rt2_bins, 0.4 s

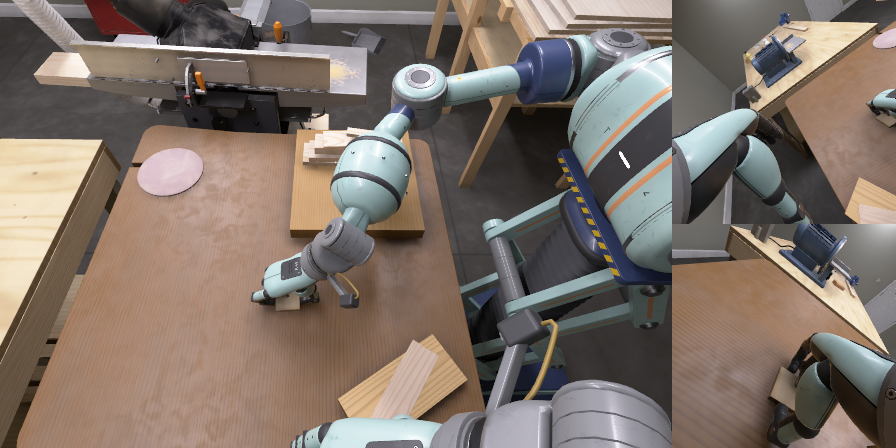R 636 114 -4, 1 0 -100, 100 6 1, 28, tips 15 17 106, 16 77 107, 7 44 74, -10 40 66. L 531 365 261, -1 0 -100, -100 0 1, 96, tips 15 12 123, 21 -106 124, 4 -106 125, -13 -107 122. Camera 563 375 659, -2 -56 -83, -100 1 2

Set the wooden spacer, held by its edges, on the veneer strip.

0 128 128 128 128 128 128 188 128 130 128 128 126 128 128 128 128 128 128 128 128 128 128 128 128 128 0 128 128 128 128 128 128 128 128 128 128 128 128
